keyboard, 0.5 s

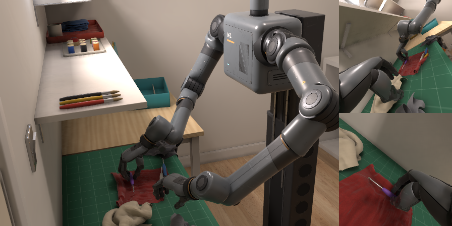R -188 760 1244, -10 100 0, -98 -10 -19, 8, tips 17 36 122, 25 60 124, 6 60 124, -13 57 120. L -35 701 1005, -30 90 32, 64 44 -63, 40, tips 17 -19 124, 26 -75 125, 6 -75 125, -15 -75 121. Base. Camera 1581, -2 38 93, 100 6 0

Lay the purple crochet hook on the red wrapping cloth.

R> a17 f16 q3 j3 x8 thumb 0 0 1
